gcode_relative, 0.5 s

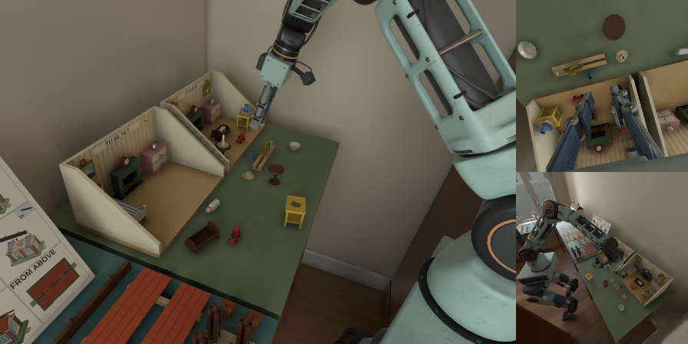R 612 -202 152, 22 9 -97, -37 93 0, 32. Base. Camera 103 436 557, 50 -65 -58, -74 -66 10

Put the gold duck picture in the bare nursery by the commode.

G91 G1 X-8.7 Y-60.4 Z-38.7 A0.3 B-0.4 C0.1 S32.1
